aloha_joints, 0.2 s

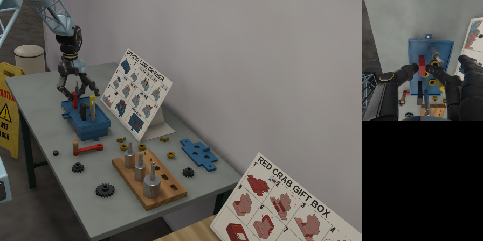R joints -52 56 -3 79 1 43 50, 582 610 141, 4 0 -100, 100 0 4, 14, tips 0 -22 175, 30 95 176, 0 16 177, -30 95 176. Torso joints 596. Base. Camera 86 -879 973, 51 69 -52, 83 -54 10
[-0.900, 0.985, -0.044, 1.379, 0.011, 0.748, 0.869, 0.09, 0.000, -0.022, 0.175, 0.030, 0.095, 0.176, 0.000, 0.016, 0.177, -0.030, 0.095, 0.176, 0.596, 0.000, 0.000, 0.000]

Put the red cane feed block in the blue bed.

[-0.900, 0.980, -0.044, 1.382, 0.011, 0.750, 0.868, 0.19, 0.000, -0.031, 0.175, 0.030, 0.107, 0.170, 0.000, 0.027, 0.177, -0.030, 0.107, 0.170, 0.596, 0.000, 0.000, 0.000]
